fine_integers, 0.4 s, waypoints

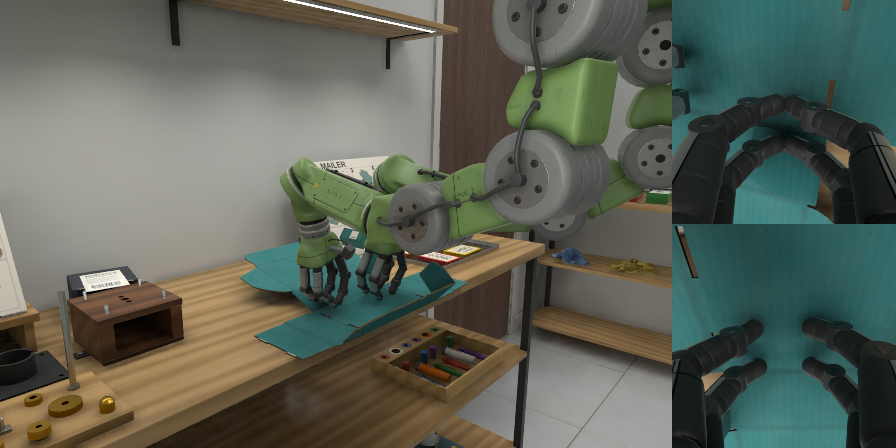R 523 -50 21, 16 0 -99, 0 100 0, 29, tips 18 -23 146, 18 22 146, -18 23 146, -18 -23 146. L 552 76 25, 1 -25 -97, -1 97 -25, 0, tips 18 7 145, 18 -7 146, -18 -6 145, -18 7 144. Base. Camera -120 741 377, 68 -70 -20, -72 -70 -1
52298,-5045,2059,-1,29838,-21,2895,1778,-2310,14647,1842,2186,14612,-1842,2289,14636,-1842,-2290,14640,55181,7625,2507,-193,31089,-3904,0,1830,682,14470,1842,-672,14569,-1842,-627,14476,-1842,682,14411,0,0,0

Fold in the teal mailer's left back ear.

52157,-5142,719,-41,29821,-4,5426,1777,-2913,14848,1842,4042,15012,-1842,2324,14645,-1842,-2325,14649,51835,9803,4487,-211,30591,-6855,0,1826,546,14392,1842,-473,14479,-1842,-425,14394,-1842,602,14418,0,-9,-3
